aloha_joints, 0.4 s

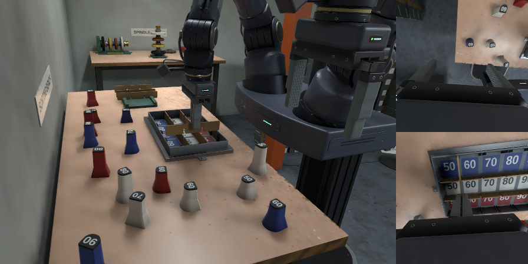R joints -37 49 -2 105 -23 41 55, 385 31 68, 0 0 -100, -1 -100 0, 1. L joints -1 2 -25 106 -20 65 -17, 341 400 228, 0 0 -100, 0 -100 0, 110. Torso joints 436. Base. Camera 644 700 364, -34 -85 -41, -93 35 5
[-0.023, 0.027, -0.445, 1.858, -0.341, 1.134, -0.294, 1.00, -0.645, 0.853, -0.042, 1.826, -0.405, 0.708, 0.965, 0.01, 0.436, 0.000, 0.000, 0.000]

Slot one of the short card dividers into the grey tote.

[-0.023, 0.027, -0.445, 1.858, -0.341, 1.134, -0.294, 1.00, -0.641, 0.851, -0.043, 1.826, -0.406, 0.708, 0.961, 0.00, 0.436, 0.000, 0.000, 0.000]
